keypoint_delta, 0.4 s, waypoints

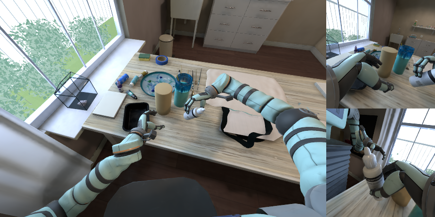R 141 488 342, -32 77 -54, -93 -35 5, 36, tips 12 12 105, 18 60 105, 4 60 105. L -18 455 283, 71 56 43, 48 6 -88, 60, tips 13 -3 105, 17 -76 105, 3 -76 105. Camera 632, 1 80 60, 100 -1 0

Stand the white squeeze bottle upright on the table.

R503531504470469472498487492t501517497i500490498m499494498 L500500499497501505502501497t500500500i500500500m500501500
